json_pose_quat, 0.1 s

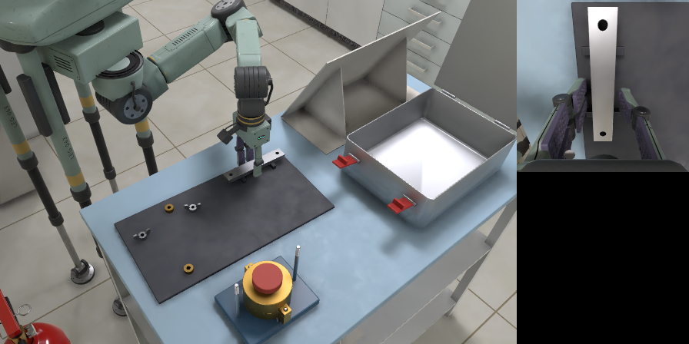R 581 51 37, 0 0 -100, 91 -42 0, 43. Base. Camera 1025 -643 862, -36 59 -72, 85 53 1
{"arm": {"position": [0.581, 0.051, 0.037], "rotation": [0.002, -0.842, -0.540, -0.001], "gripper": 0.043}, "base": [0.000, 0.000, 0.000]}

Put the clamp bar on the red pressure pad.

{"arm": {"position": [0.581, 0.051, 0.038], "rotation": [0.002, -0.842, -0.540, -0.003], "gripper": 0.016}}
